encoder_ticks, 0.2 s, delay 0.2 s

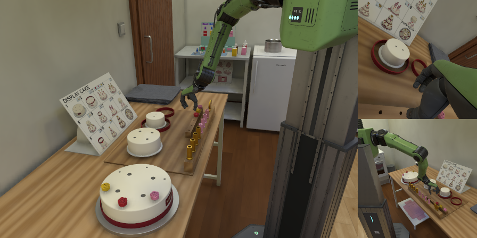R joints -62 60 98 -55 124, 81 -564 126, -17 -6 -98, 23 -97 2, 43, tips 15 18 124, 24 76 126, 7 75 126, -10 40 66. Torso joints 930. Base. Camera 856 431 676, -52 -73 -44, -81 59 -3
1342,2735,3168,1422,3455,43,15,18,124,24,76,126,7,75,126,-10,40,66,930,0,0,2048

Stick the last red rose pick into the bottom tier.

1373,2660,3018,1531,3440,44,15,18,124,24,77,126,7,75,126,-10,40,66,930,0,0,2048
